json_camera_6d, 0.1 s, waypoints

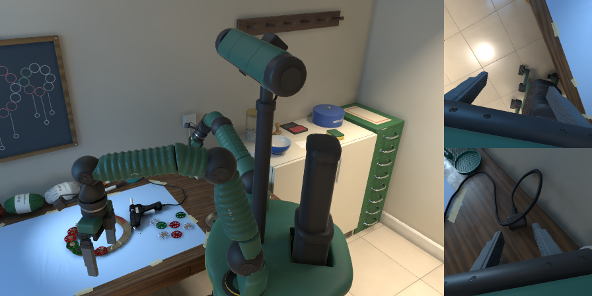R -210 58 2001, -56 76 33, -8 -45 89, 54. L -320 286 1011, -1 89 46, 13 -45 88, 110. Base. Camera 1017, 1 -89 -46
{"right": {"position": [-0.210, 0.058, 2.001], "rotation": [-0.823, -0.471, -0.316, -0.083, -0.452, 0.888], "gripper": 0.054}, "left": {"position": [-0.320, 0.286, 1.011], "rotation": [-0.991, -0.067, 0.113, 0.131, -0.452, 0.882], "gripper": 0.110}, "base": [0.000, 0.000, 0.000]}

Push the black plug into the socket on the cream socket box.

{"right": {"position": [-0.232, 0.065, 2.007], "rotation": [-0.822, -0.471, -0.320, -0.083, -0.456, 0.886], "gripper": 0.054}, "left": {"position": [-0.320, 0.286, 1.011], "rotation": [-0.991, -0.068, 0.113, 0.131, -0.452, 0.882], "gripper": 0.110}, "base": [0.000, 0.000, 0.000]}
